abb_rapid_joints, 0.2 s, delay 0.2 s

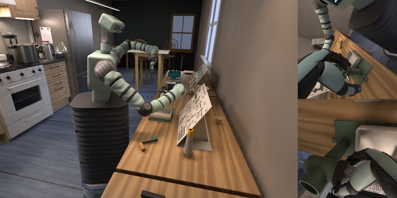R joints 45 26 -27 83 132 -113 145, 443 -18 151, -44 90 2, -3 1 -100, 58, tips 13 4 105, 20 75 105, 6 74 106. L joints 93 92 -84 114 -61 73 71, 404 239 271, 22 -9 -97, 39 92 0, 45, tips 13 -10 104, 20 -68 106, 6 -68 105. Torso joints 266. Base. Camera 186 -1186 598, 11 92 -37, 99 -12 2
T_ROB_R: MoveAbsJ [45.5,26.3,-27.1,82.7,132.3,-113.3,145.3], vmax, fine, tool0;
T_ROB_R: g_MoveTo 57.8;
T_ROB_R: Set_thumb [13.1,4.5,104.7];
T_ROB_R: Set_index [20.3,75.3,105.2];
T_ROB_R: Set_middle [5.5,74.5,105.7];
T_ROB_L: MoveAbsJ [93.0,91.8,-84.4,114.1,-61.2,73.2,71.3], vmax, fine, tool0;
T_ROB_L: g_MoveTo 44.7;
T_ROB_L: Set_thumb [12.5,-10.4,104.3];
T_ROB_L: Set_index [19.8,-67.6,105.5];
T_ROB_L: Set_middle [5.5,-67.8,105.1];
Set_torso [266.3];
Set_base [0.0,0.0,0.0];

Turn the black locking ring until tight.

T_ROB_R: MoveAbsJ [40.6,26.5,-25.3,105.1,101.1,-109.7,141.2], vmax, fine, tool0;
T_ROB_R: g_MoveTo 71.1;
T_ROB_R: Set_thumb [13.1,-2.9,104.7];
T_ROB_R: Set_index [20.3,80.9,105.3];
T_ROB_R: Set_middle [5.5,81.0,105.7];
T_ROB_L: MoveAbsJ [93.0,91.8,-84.4,114.1,-61.2,73.1,71.3], vmax, fine, tool0;
T_ROB_L: g_MoveTo 45.1;
T_ROB_L: Set_thumb [12.3,-9.6,104.3];
